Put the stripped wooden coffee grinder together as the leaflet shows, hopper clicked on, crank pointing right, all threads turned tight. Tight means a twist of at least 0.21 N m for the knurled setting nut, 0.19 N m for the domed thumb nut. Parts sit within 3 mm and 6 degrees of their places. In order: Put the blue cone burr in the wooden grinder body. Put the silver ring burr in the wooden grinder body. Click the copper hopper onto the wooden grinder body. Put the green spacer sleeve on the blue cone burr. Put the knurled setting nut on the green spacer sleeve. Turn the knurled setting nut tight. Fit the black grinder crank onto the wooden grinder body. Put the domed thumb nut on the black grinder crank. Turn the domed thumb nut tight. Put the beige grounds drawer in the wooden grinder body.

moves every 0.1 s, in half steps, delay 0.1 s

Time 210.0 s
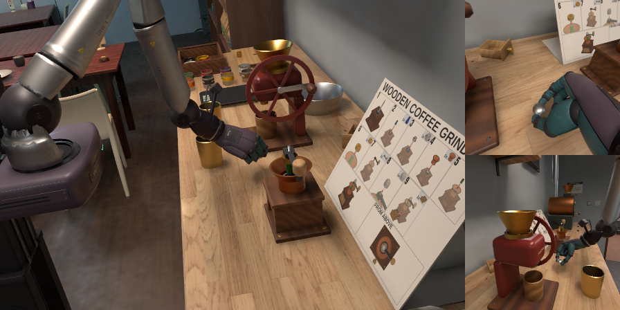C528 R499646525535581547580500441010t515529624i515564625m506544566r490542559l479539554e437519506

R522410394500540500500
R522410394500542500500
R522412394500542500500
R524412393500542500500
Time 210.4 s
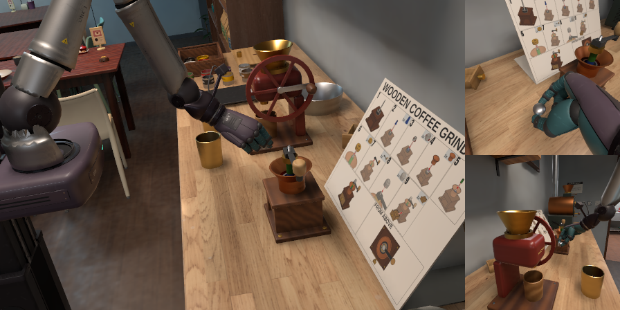C528 R503631508545581538564500424010t515529624i515564625m506544566r490542559l479539554e427508499

R524412393500540500500
R524412393500540500500
R523412392500542500500
R523416392500542500500
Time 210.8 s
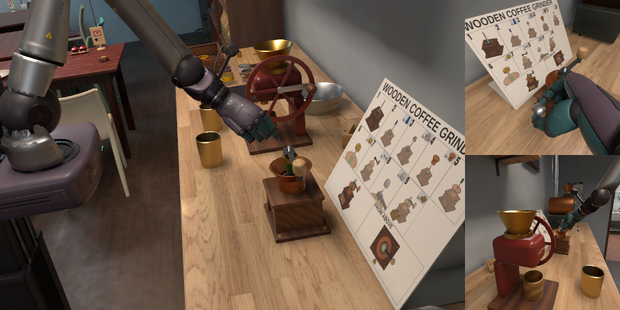C528 R508616490553581526545500411010t515529624i515564625m506544566r490542559l479539554e419501492

R523426390500542500500
R524446393502540501500
R517486421500532500500
R508524455500522500500
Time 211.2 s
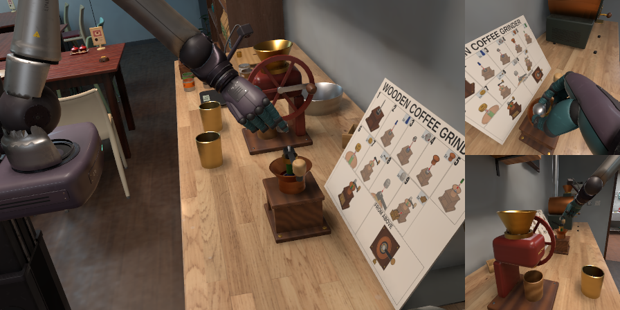C528 R513605472557581514522500403010t515529624i515564625m506544566r490542559l479539554e417499486

R500534482
R501522494500506500500
R499506497
hold
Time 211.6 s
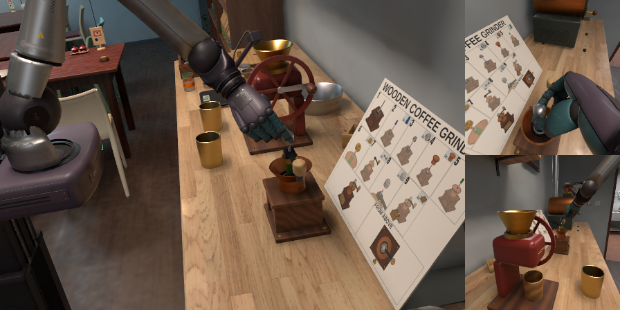C528 R514609468558581509515500401010t515529624i515564625m506544566r490542559l479539554e421501488

hold
hold
R497508496
R497514496
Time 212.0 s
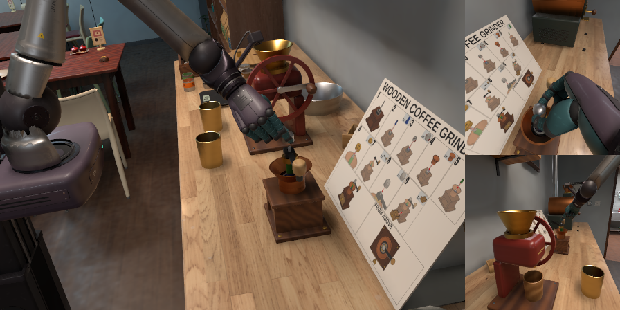C528 R514609468558581509515500401010t515529624i515564625m506544566r490542559l479539554e421501488

R497518496
R498516499
R498510499
hold
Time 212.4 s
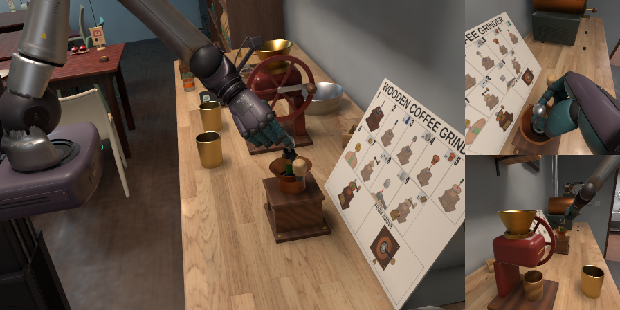C528 R514612468558581509515500401010t515529624i515564625m506544566r490542559l479539554e423503490

R497502496
R497500496
hold
hold
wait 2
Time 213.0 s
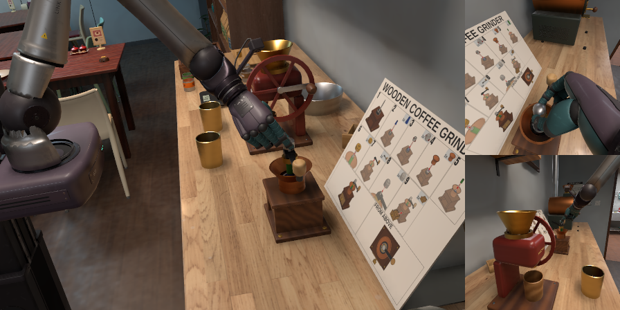C528 R514613468558581509515500401010t515529624i515564625m506544566r490542559l479539554e424503490

R497498496
hold
hold
R497504496
R499508497
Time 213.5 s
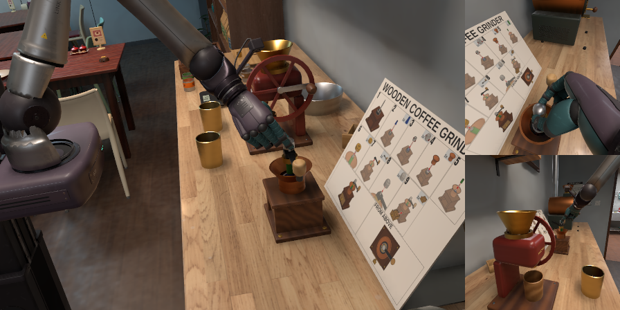C528 R514613468558581509515500401010t515529624i515564625m506544566r490542559l479539554e424503490

hold
hold
R497500496
hold
hold
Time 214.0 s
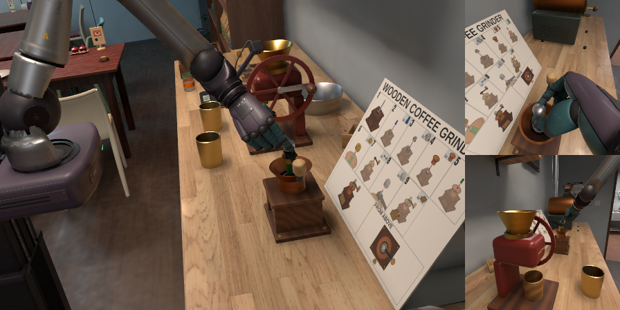C528 R514614468558581509515500401010t515529624i515563625m506544566r490542559l479539554e424504490

hold
R498498499500514500500
R497498501500530500500
R497500501500542500500
R496500503500544500500e523520521
